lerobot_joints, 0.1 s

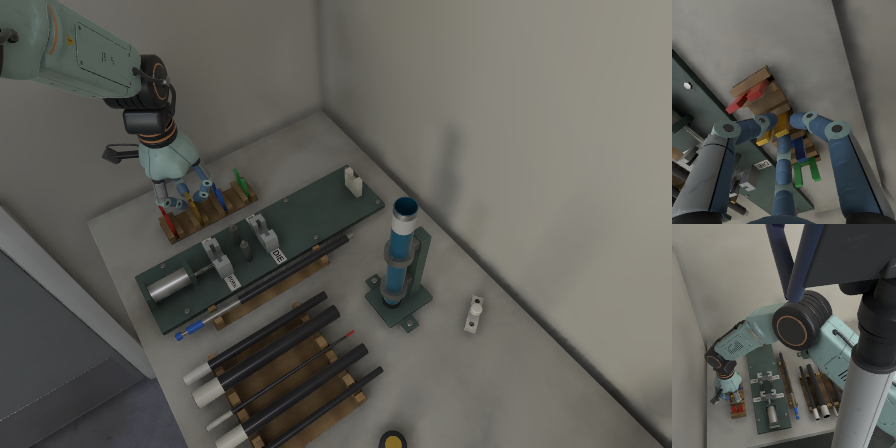R joints -55 51 83 -11 41 24, 301 485 40, 0 0 -100, 78 63 0, 18, tips 0 -17 147, 14 8 146, -14 8 146. Torso joints 260. Camera 332 -126 694, 23 54 -81, 90 -43 -3
{"j1.pos": -55.4, "j2.pos": 51.3, "j3.pos": 83.1, "j4.pos": -11.2, "j5.pos": 41.2, "j6.pos": 24.4, "grip.pos": 12, "thumb_x.pos": 0.0, "thumb_y.pos": -17.2, "thumb_z.pos": 146.7, "index_x.pos": 14.4, "index_y.pos": 8.3, "index_z.pos": 146.5, "middle_x.pos": -14.5, "middle_y.pos": 8.3, "middle_z.pos": 146.4, "t1.pos": 259.9}

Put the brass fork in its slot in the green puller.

{"j1.pos": -55.4, "j2.pos": 51.3, "j3.pos": 83.1, "j4.pos": -11.2, "j5.pos": 41.1, "j6.pos": 24.4, "grip.pos": 9, "thumb_x.pos": 0.0, "thumb_y.pos": -12.2, "thumb_z.pos": 146.7, "index_x.pos": 10.4, "index_y.pos": 6.3, "index_z.pos": 146.5, "middle_x.pos": -10.5, "middle_y.pos": 6.3, "middle_z.pos": 146.4, "t1.pos": 259.9}
